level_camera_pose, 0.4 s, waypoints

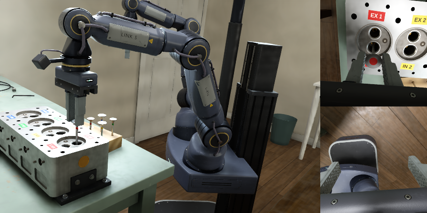R -137 164 1347, 0 100 0, -9 0 100, 110. L -184 248 661, 0 100 0, -73 0 68, 27. Base. Camera 419, 3 29 96, 100 -10 0
R466541587500600500491500600110 L454562415500600500427500568027 B500500500

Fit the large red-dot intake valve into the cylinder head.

L454564415500600500427500568000
